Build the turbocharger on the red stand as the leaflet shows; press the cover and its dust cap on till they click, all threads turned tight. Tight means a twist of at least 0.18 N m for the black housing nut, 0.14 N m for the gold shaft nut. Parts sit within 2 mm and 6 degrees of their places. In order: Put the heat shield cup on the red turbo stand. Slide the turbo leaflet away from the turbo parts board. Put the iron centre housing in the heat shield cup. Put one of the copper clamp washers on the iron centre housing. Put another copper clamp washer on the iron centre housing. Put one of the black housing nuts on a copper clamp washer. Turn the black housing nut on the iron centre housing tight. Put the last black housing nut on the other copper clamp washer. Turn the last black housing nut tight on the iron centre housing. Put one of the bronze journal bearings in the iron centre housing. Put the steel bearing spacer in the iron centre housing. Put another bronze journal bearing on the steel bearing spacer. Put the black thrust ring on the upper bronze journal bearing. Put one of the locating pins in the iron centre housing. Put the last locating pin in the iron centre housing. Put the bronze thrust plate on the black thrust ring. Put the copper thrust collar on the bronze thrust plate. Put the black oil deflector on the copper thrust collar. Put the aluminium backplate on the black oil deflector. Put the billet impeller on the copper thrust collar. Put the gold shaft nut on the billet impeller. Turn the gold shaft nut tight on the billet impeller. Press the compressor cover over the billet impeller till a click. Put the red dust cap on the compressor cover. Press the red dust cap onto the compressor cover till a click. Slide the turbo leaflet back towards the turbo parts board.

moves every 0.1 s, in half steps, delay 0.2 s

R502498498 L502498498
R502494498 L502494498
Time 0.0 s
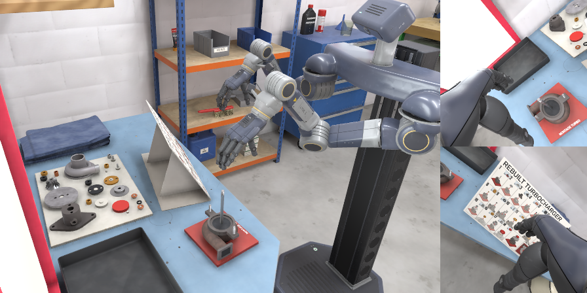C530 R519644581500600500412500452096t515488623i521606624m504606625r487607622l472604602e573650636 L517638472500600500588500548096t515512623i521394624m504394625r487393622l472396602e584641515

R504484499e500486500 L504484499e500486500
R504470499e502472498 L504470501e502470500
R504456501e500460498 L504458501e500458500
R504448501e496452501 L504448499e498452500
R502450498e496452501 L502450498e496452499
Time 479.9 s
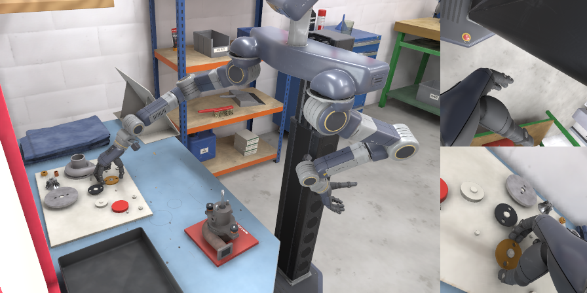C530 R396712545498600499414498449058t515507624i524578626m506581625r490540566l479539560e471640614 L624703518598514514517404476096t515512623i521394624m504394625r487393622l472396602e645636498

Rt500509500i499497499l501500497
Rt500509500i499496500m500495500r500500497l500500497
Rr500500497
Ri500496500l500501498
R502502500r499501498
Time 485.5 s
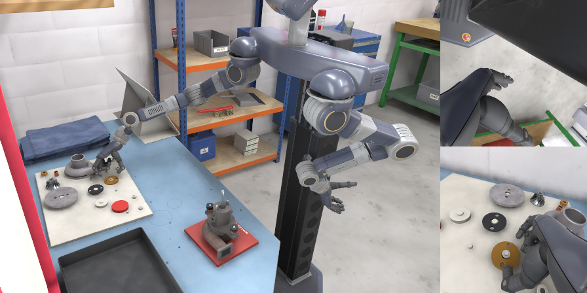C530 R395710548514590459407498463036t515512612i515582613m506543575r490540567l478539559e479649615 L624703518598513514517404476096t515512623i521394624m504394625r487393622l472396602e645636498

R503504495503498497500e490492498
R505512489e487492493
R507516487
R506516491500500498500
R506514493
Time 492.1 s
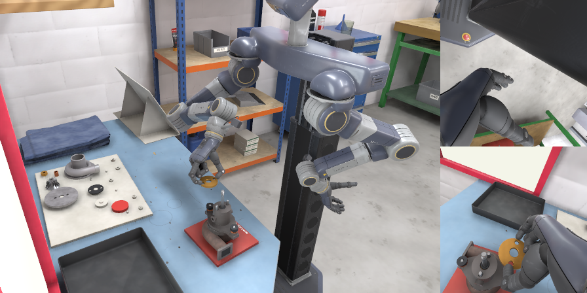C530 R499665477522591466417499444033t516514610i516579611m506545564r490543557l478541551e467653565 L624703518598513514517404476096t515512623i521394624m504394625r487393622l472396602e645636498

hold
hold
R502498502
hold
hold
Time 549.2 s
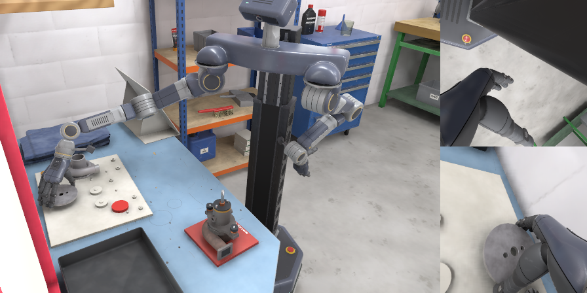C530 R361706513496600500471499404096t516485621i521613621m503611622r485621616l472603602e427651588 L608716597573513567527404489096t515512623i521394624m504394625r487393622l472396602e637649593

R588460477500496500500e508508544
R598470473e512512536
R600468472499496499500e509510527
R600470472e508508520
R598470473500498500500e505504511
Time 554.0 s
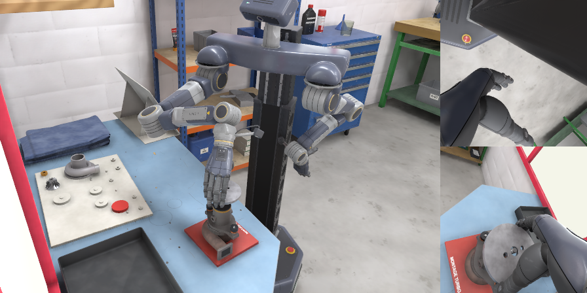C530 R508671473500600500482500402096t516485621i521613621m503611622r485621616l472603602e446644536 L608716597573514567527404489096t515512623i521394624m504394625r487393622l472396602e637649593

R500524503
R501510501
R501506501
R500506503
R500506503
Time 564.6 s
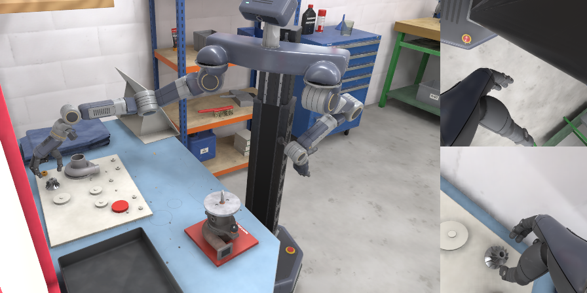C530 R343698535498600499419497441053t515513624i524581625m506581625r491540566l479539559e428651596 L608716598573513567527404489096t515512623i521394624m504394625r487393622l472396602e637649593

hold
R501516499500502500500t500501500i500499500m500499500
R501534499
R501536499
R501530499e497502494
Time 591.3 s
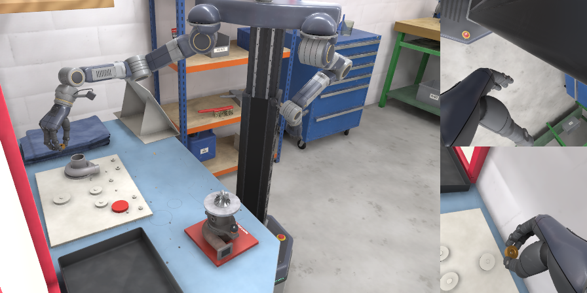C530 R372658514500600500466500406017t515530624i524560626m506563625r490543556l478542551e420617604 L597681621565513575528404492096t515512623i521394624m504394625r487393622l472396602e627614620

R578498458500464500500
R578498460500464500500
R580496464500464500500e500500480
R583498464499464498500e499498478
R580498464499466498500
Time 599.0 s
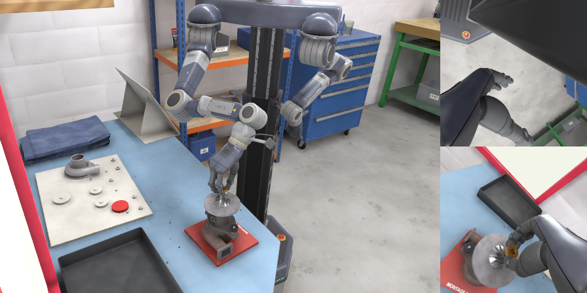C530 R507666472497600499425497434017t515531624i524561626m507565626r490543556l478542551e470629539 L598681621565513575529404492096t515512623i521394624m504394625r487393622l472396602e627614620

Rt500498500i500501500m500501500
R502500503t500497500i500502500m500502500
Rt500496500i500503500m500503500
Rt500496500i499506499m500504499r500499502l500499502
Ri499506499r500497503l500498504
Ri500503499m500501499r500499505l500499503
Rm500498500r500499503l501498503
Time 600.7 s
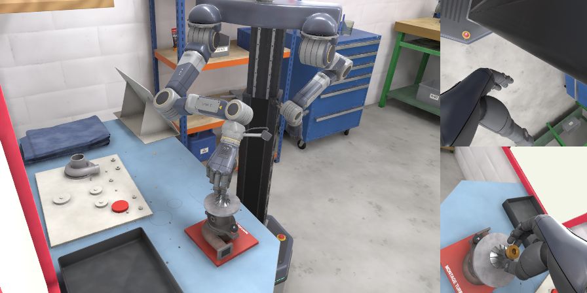C530 R508667472497600500477499403028t515526624i523568625m507568626r490540566l478539559e453629548 L598680621565513575529404492096t515512623i521394624m504394625r487393622l472396602e627614620

R498498501502408499500
R498498501502412499500
R500498500500414497500
R499498498502416496500
R500498500502414499500
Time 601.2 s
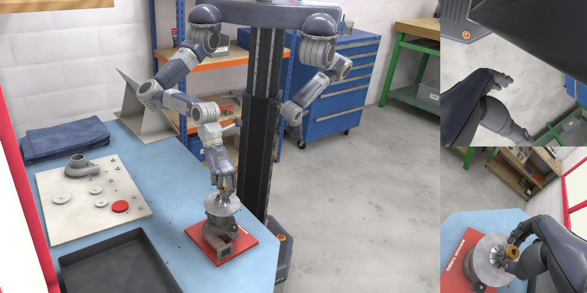C530 R507667472497600500562502421028t515526624i523568625m507568626r490540566l478539559e442623551 L598681621565514575529404493096t515512623i521394624m504394625r487393622l472396602e627614620

R500498500502410499500
R501498502502406499500
R501498502500402497500
R501498502499408498500e573450434
R501498502499420498500
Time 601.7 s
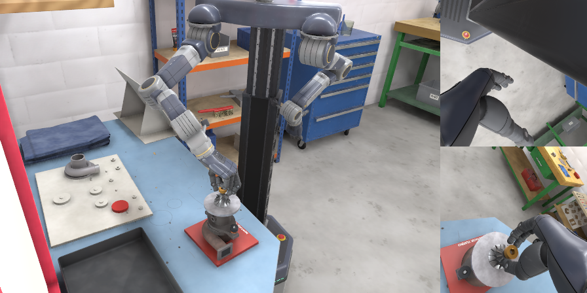C530 R507667472499600500600501495028t515526624i523568625m507568626r490540566l478539559e453615537 L598681621565513575528404492096t515512623i521394624m504394625r487393622l472396602e627614620

R498498501500446500500
R500498503500478500500
R497500502
R495500504500500500500
R497500502
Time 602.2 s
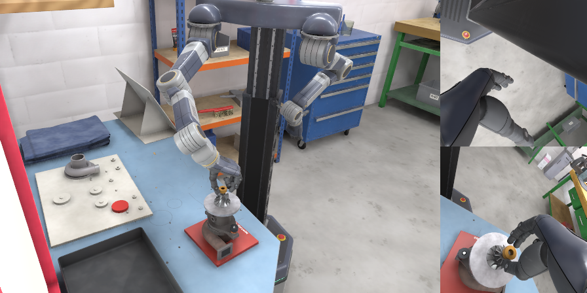C530 R508666472500600500590500545028t515525625i523568625m507568626r490540566l478539559e465608529 L598681621565514575529404492096t515512623i521394624m504394625r487393622l472396602e627614620

hold
Rt500501500m500498500
R501498502498502501500t500505500i500496500m500495500
R500498503500506500500t500505500
R498500504500524500500t500502500i500496500
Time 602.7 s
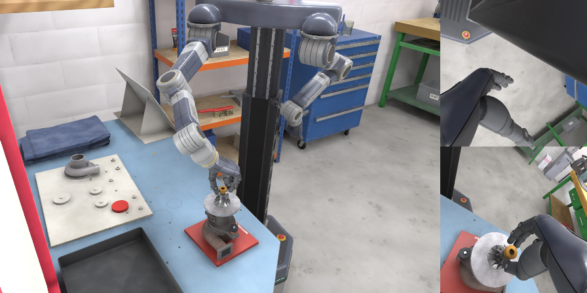C530 R507666472500600500590500544027t515526625i523568625m507567626r490540566l478539559e465608529 L598681621565514575529404492096t515512623i521394624m504394625r487393622l472396602e627614620

R500502503500550500500t501504499i500500499m500498499
R498500504500574500500t502511497i500498499m499496498r500500498l501501499e423538551
R498498504500590500500t502516495i499496498m499494497r500500497l501501497
R499498506500596500500t503519494i499493498m499493497
R501498504497598500500t503519494i499492498m500491496r500500497l501500497
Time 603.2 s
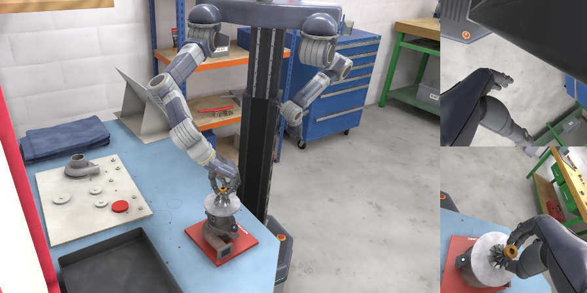C530 R507667472499600500600501501019t514530624i523564624m506563625r490540565l479539558e450616540 L598681621565513575529404492096t515512623i521394624m504394625r487393622l472396602e627614620

R504498505497596500500t504521493i499490498m500489496r500500497e476548555
R504496505499592498500i499490497l500500498e504560546
R504498502500592500500t504519494m500490496r500500497l500500498
R504498502500592500500t505516495i499492498m500492497l500500498
R504498502498592501500t504514496i499494498m500493497r500501497l500501498
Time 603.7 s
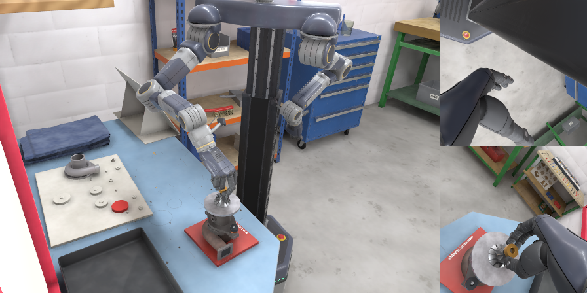C530 R506667472500600501562500422016t513531624i524563625m506562625r490540561l479539554e445629554 L597681621565514575528404493096t515512623i521394624m504394625r487393622l472396602e627614620

R503498500500596503500t504512497i499496499m500495498
R503498500500600503500t503510497r500501498l500501499
R503498500500602503500t503509498i499496499m500496498l500501499e568502457
R502498499500598503500t503508498i499497499r499501499
R502498499500586503500l500501499
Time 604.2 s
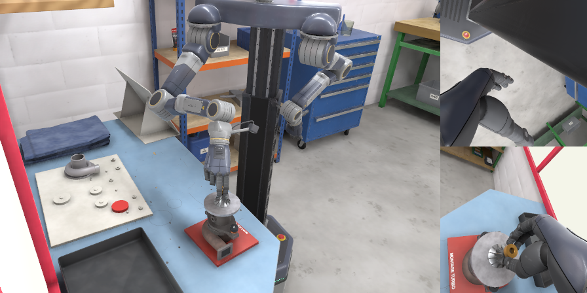C530 R506667472501600500476501403018t514530624i523564625m506562625r490541557l479541552e458634549 L598681621565514575528404493096t515512623i521394624m504394625r487393622l472396602e627614620

R502498499500570503500m500497499r499501499
R502496499500540503500t503510498r500501499
Rt504512497i500497499m500496498r500502499
Ri500496499
Rt504511497
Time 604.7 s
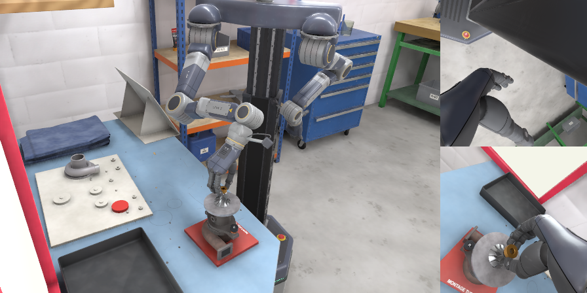C530 R507667472500600500425500434018t513530624i523564625m506562625r490542556l478542551e471632542 L598681621565514575529404492096t515512623i521394624m504394625r487393622l472396602e627614620

Rt503508498i500497499m500497499
R499498498500496500500t501502500i500499500m500499500
R499498498500486500500t500499500i500501500m500501500r500499500e486496501
R500498500500462500500t500498500i500503500m500502500
R500498500501438502500t500498500i500504500m500503500
R500500503501418502500i500502500e437508539
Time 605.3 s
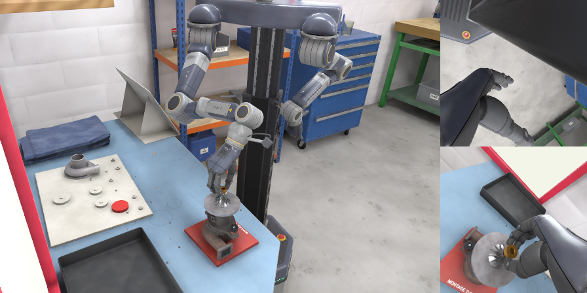C530 R507667472500600500431500428021t513528625i524564625m507563625r490543556l478542551e467633544 L598681621565514575529404493096t515512623i521394624m504394625r487393622l472396602e627614620

R500500503500404500500i500499500
R498498504500400500500
R500498503500400500500e440486529
R500498503499404498500t501499500i499500500m500502500r500499502l500499501
R498500501500406497500i500501501l501497503
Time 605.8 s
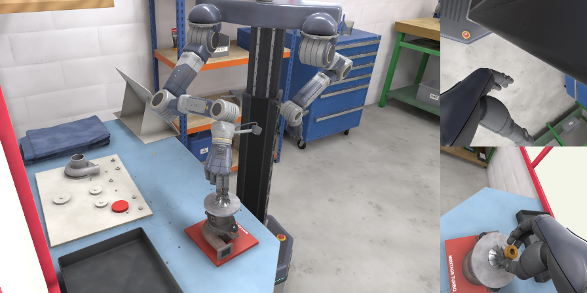C530 R507667472499600500508501400024t513526625i524565625m507566625r490542556l478542551e450632553 L598681621565513575528404492096t515512623i521394624m504394625r487393622l472396602e627614620

R500500500502408499500i500502501r500499506l501498505
R500498500500408500500t501500500r500499505
R500498500500408500500r500499503l500500503
R500498500500406500500i500501500r500500502
R501498502502402499500r500500502l500500502
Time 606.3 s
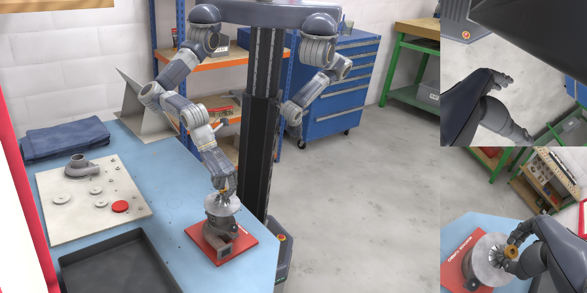C530 R507667472499600500582501443027t514525625i523567626m507568625r490541562l479539556e446624549 L598681621565513575528404492096t515512623i521394624m504394625r487393622l472396602e627614620

R502498503500400497500
R504498502499408498500r500500502l500500502
R503500500498420501500r500500502
R501498502500446500500l501500502
R500498503500478500500
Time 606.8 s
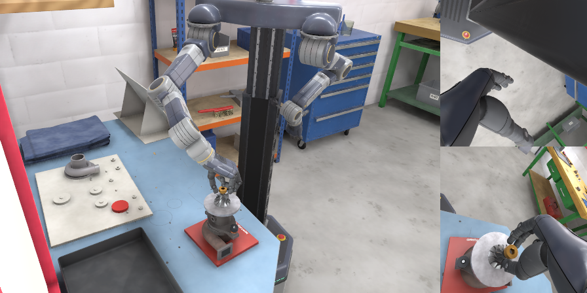C530 R507667472500600500596500529027t515526625i523568626m507568625r490541564l478539558e463611531 L598681621565513575529404492096t515512623i521394624m504394625r487393622l472396602e627614620

hold
hold
R497500502500500500500
hold
R501498502t500505500i500495500m500496500
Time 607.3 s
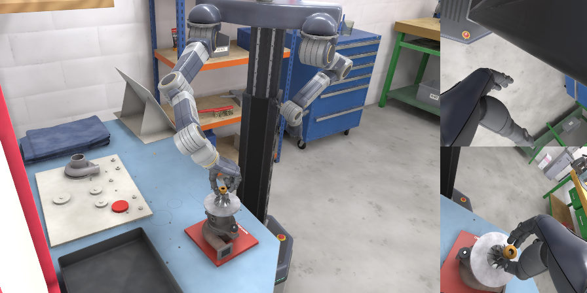C530 R507667472500600500590500544027t515525625i523568626m507568625r490541566l479539560e467609529 L598681621565514575529404492096t515512623i521394624m504394625r487393622l472396602e627614620

R501498502500504500500t501507498i500497499m500498499l500500499
R500498503500512500500t502519494i499491497m499492497r500500498l500500498
R498500504498536501500t503530488i498487495m499488495r500500497l500500497e450522527
R500498503498564501500i498487496
R501498504499584498500t504530488i498484495m500490496r500500497l501500497
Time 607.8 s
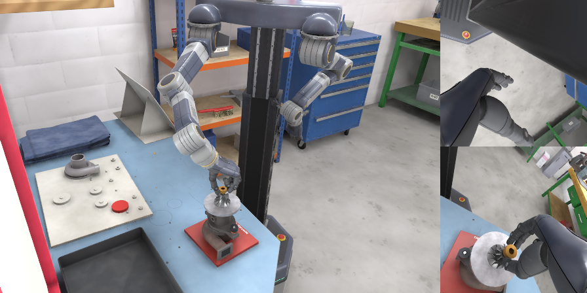C530 R507667471499600500593501537018t515530624i523564625m506563623r490541565l479539558e462612532 L598681621565513575529404492096t515512623i521394624m504394625r487393622l472396602e627614620

R501498504499594498500t504522492i498488496m500494497r500500497e431550568
R501498504500598500500t504521493i498489497m500494498l501501498
R502498503500596500500t505516495i498491498m500496499r500500497l500500498e468544561
R502498503500594500500i498491497m500495498l500500498e491548552
R501498502500592500500t505515495i498492497m500496498r500501497l500500498
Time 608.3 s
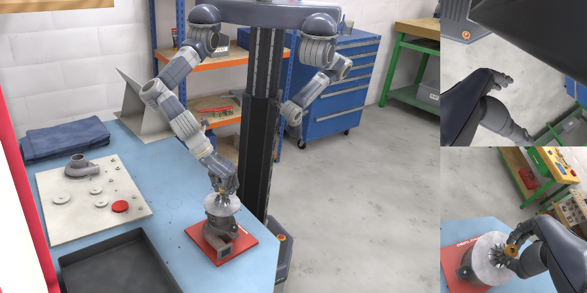C530 R506667472499600500590501456017t513532623i524564625m506562624r490540560l479540555e446625549 L598681621565514575529404493096t515512623i521394624m504394625r487393622l472396602e627614620

R503500500500594500500t505513496l500501498
R503498500498596501500t504514496i499492498m500497499
R503498500500596503500t504517495i499491498m500496499r499501499l500501499
R503498500501600502500t505519494i499490497m500495498l500501499
R502498499500602503500t505518494e562506462
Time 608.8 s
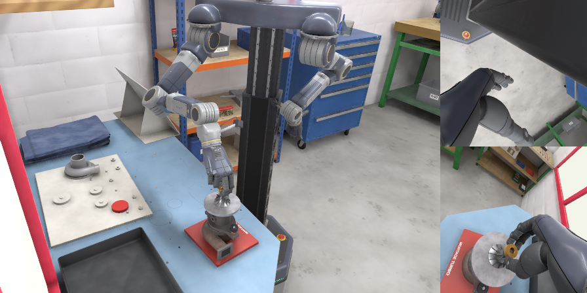C530 R506667472500600500522500402018t514531624i524564625m506562623r490541557l479541552e451634554 L597681621565513575528404493096t515512623i521394624m504394625r487393622l472396602e627614620

R502500499500602503500t505518494i498489497m500494498r500501499
R502498499500592503500t505518495i498490498
R500498497500580503500t505517495i498491498r500501499e562482457
R500498500500552503500t505516496i498492498m500496499
R500498500501520502500t506514496i498494498m500497499
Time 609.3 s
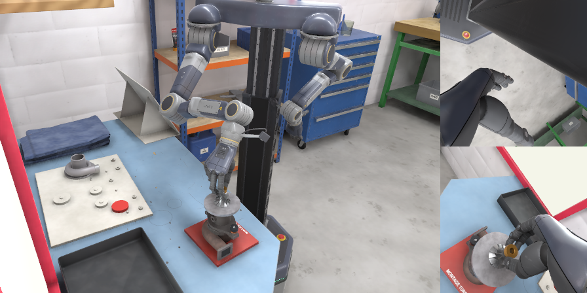C530 R507667472501600500437500423017t514530624i524563625m506562624r490543556l478541551e468634544 L598681621565514575529404493096t515512623i521394624m504394625r487393622l472396602e627614620

Rt506511497i499495498m500498499
R500498500501502502500t506508498i499496499m500499500
Rt505507498i499497499m501500500
Rt504507499i499496499m501500500
R499500498501496502500t501503500i500498500m500499500
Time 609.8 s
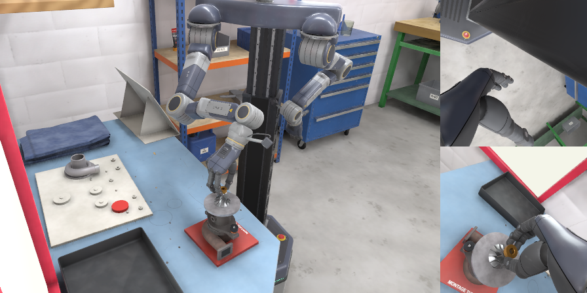C530 R507667472500600499425500434018t515530624i524564625m506562624r490543556l478541551e471633543 L598681621565514575529404493096t515512623i521394624m504394625r487393622l472396602e627614620

R499500498501492502500t499500500i501500500m499500500
R500500500501474502500t499499500i500502500m499501500
R501500502501448502500t500498500i500504500m500503500
R500500503503424500500e442510535
R498500504503408500500
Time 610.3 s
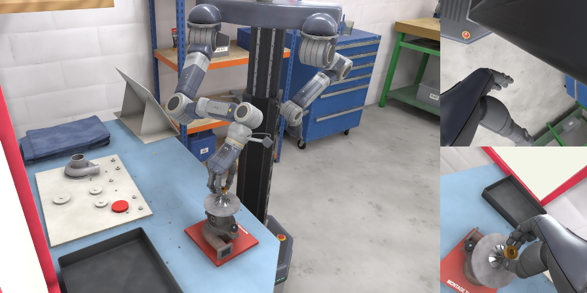C530 R507667472500600499436499423022t515527625i524564625m505564625r490543556l478541551e466634545 L598681621565514575529404492096t515512623i521394624m504394625r487393622l472396602e627614620

R498500504500402500500t499499499e432502543
R498500504500400500500r500500501
R498498501500400500500t500500499m500501500r500499502l501498503
R498498501500402500500r500498506l501498505
R498500501502404499500m500502501r500499504l500499504
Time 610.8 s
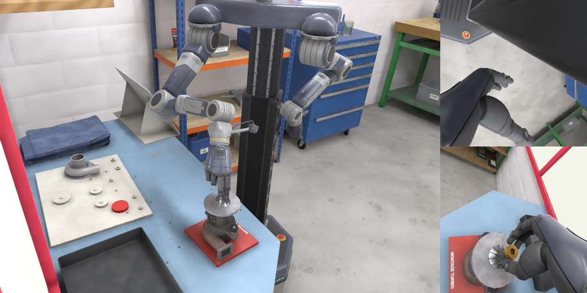C530 R507667472499600501519501402026t514526624i524567626m506566625r490543556l478541551e450633554 L598681621565514575529404493096t515512623i521394624m504394625r487393622l472396602e627614620

R498500501502406499500t500500501l500499502
R500498500500408497500r500498503l500500502
R503498500500406497500r500498504
R501498502500404500500
R501498502500402500500r500500502l500500502e549444429
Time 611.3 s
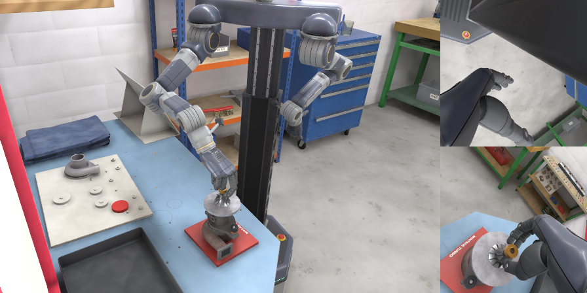C530 R507667472499600501589501454027t515526625i524567626m506568626r490540562l478539556e448624547 L598681621565513575528404492096t515512623i521394624m504394625r487393622l472396602e627614620

R503498500500404500500
R503498500499414498500r500501501
R501498502499436498500l501500501
R500498503500468500500l501500501
hold
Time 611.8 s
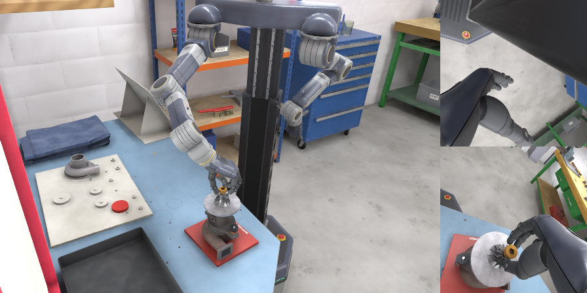C530 R507667472500600500593500537027t515526625i524567626m506568626r490540565l478539558e465610530 L598681621565513575529404492096t515512623i521394624m504394625r487393622l472396602e627614620

hold
hold
hold
R500500503500504500500t500503500i500499500m500499500
R500498503500512500500t501511497i499495498m500495498r500500499l500500499
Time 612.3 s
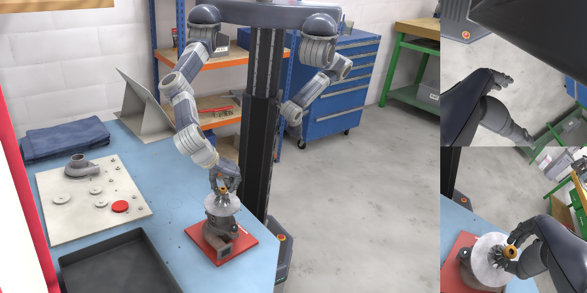C530 R507667472500600500589500545027t515526625i524567626m506568626r490540566l479539559e467609529 L598681621565513575529404492096t515512623i521394624m504394625r487393622l472396602e627614620

R498498501498534501500t500504500i500496500m500496500r500500501l500500501
R498500501498560501500t501511497i500495499m500496498r500500499l500500499e433538544
R499498506500582500500t503521493i499491497m500493497r500500497l500500498
R499498506499594498500t504525491i498489496m500491496l501500497
R501498504499598498500t505523492r500500497e445546570
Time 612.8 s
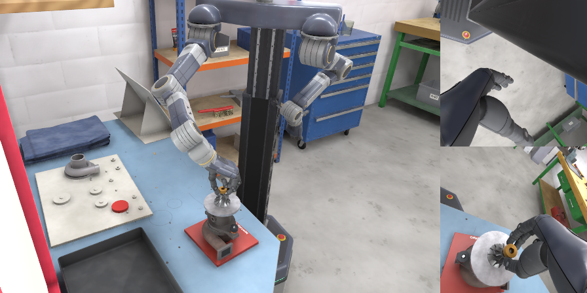C530 R507667471499600500599501512019t513530624i524564625m506563624r490540566l479539559e454617538 L598681621565513575529404492096t515512623i521394624m504394625r487393622l472396602e627614620

R504498505500596500500t506521493i498488497r500500497l501501498
R504498505500594500500t506519493i498489497l500500498
R502498503499592498500t506517495i499490497m500494498r500500497l500500498
R504498502498592501500t506514496i499492498m500495499r500500497l500500498
R504498502498592501500t505512497i499493498m500496499l500501498
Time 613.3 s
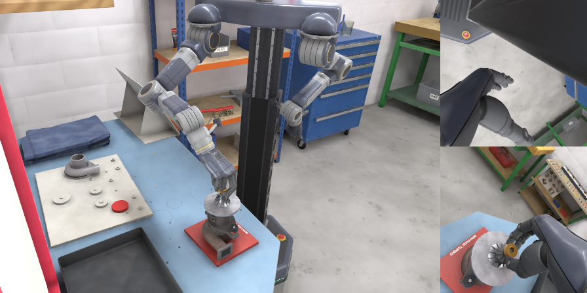C530 R506667472500600501570501429017t513532624i523564625m506563624r490540561l479540555e445628553 L598681621565513575528404492096t515512623i521394624m504394625r487393622l472396602e627613620

R504498502498594501500t504511497i499494498m500497499r500501498l500501498
R504498502500598500500t504509498i499495499m500499500r500501498l500501498e549516476
R504498499501600502500t504507498i499496499
R503498498500602503500t504506499m500499500r499501499l500501499
R503498498500596503500i499497499m500500499r499502500e573492451
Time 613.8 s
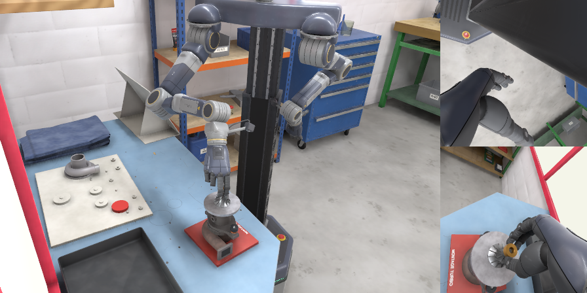C530 R506667472501600501488501401018t514530624i524564625m506563625r490541557l478541552e456634550 L597681621565513575528404493096t515512623i521394624m504394625r487393622l472396602e627614620

R502498499500582503500t504506499m500501500l500500501
R502498499500558503500r500501501
R502498499500526503500t505508498m500499500r500500501
Rt505509497i500497499
Rm500498499r500500499
